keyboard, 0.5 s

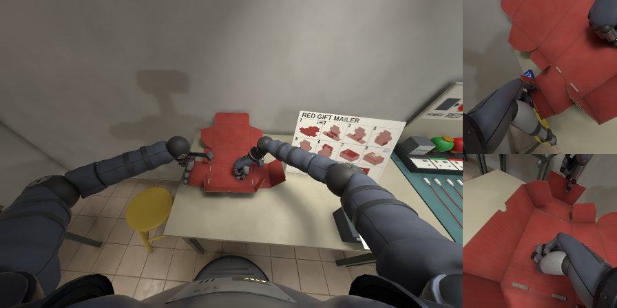R 52 673 407, 6 96 -26, -98 10 15, 0, tips 35 66 99, 20 42 63, 6 40 64, -10 37 58, -22 38 54. L -188 578 380, -19 94 -27, -2 -28 -96, 72, tips 15 12 123, 16 -106 123, 6 -43 74, -10 -41 66, -22 -39 60. Base. Head 0 50. Camera 1442, 0 76 64, 100 0 0

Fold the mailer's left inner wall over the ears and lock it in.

L> a54 f18 w1 i1 q3 l9
